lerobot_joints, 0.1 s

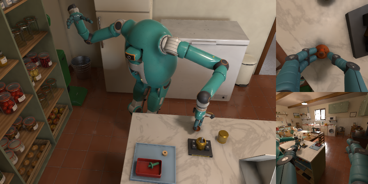R joints 42 55 32 118 -60 76 -104, 383 -231 513, 34 94 -7, 94 -34 1, 126, tips 0 -75 146, 12 74 147, -12 74 147. L joints -38 59 38 111 -108 86 6, 149 594 33, -1 -1 -100, 96 27 -1, 27, tips 0 23 145, 12 -22 147, -12 -21 146. Torso joints 469. Base. Camera 1023 1030 1047, -52 -58 -63, -74 68 -2
{"right_j1.pos": 41.8, "right_j2.pos": 55.4, "right_j3.pos": 32.1, "right_j4.pos": 117.8, "right_j5.pos": -60.4, "right_j6.pos": 75.8, "right_j7.pos": -104.2, "right_grip.pos": 100, "right_thumb_x.pos": 0.0, "right_thumb_y.pos": -74.9, "right_thumb_z.pos": 145.6, "right_index_x.pos": 11.5, "right_index_y.pos": 73.6, "right_index_z.pos": 146.7, "right_middle_x.pos": -11.5, "right_middle_y.pos": 73.6, "right_middle_z.pos": 146.7, "left_j1.pos": -38.0, "left_j2.pos": 59.5, "left_j3.pos": 38.3, "left_j4.pos": 110.7, "left_j5.pos": -107.7, "left_j6.pos": 85.6, "left_j7.pos": 6.2, "left_grip.pos": 21, "left_thumb_x.pos": 0.0, "left_thumb_y.pos": 22.6, "left_thumb_z.pos": 145.3, "left_index_x.pos": 11.5, "left_index_y.pos": -21.6, "left_index_z.pos": 146.5, "left_middle_x.pos": -11.5, "left_middle_y.pos": -21.4, "left_middle_z.pos": 146.5, "t1.pos": 468.7, "forward.pos": 0.0, "left.pos": 0.0, "turn_left.pos": 0.0}

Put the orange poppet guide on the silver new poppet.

{"right_j1.pos": 41.8, "right_j2.pos": 55.4, "right_j3.pos": 32.1, "right_j4.pos": 117.8, "right_j5.pos": -60.4, "right_j6.pos": 75.9, "right_j7.pos": -104.2, "right_grip.pos": 100, "right_thumb_x.pos": 0.0, "right_thumb_y.pos": -74.9, "right_thumb_z.pos": 145.6, "right_index_x.pos": 11.5, "right_index_y.pos": 73.6, "right_index_z.pos": 146.8, "right_middle_x.pos": -11.5, "right_middle_y.pos": 73.6, "right_middle_z.pos": 146.8, "left_j1.pos": -37.7, "left_j2.pos": 59.2, "left_j3.pos": 37.5, "left_j4.pos": 110.4, "left_j5.pos": -108.3, "left_j6.pos": 84.9, "left_j7.pos": 6.1, "left_grip.pos": 22, "left_thumb_x.pos": 0.0, "left_thumb_y.pos": 22.5, "left_thumb_z.pos": 145.6, "left_index_x.pos": 11.5, "left_index_y.pos": -22.1, "left_index_z.pos": 146.5, "left_middle_x.pos": -11.5, "left_middle_y.pos": -21.7, "left_middle_z.pos": 146.5, "t1.pos": 468.7, "forward.pos": 0.0, "left.pos": 0.0, "turn_left.pos": 0.0}
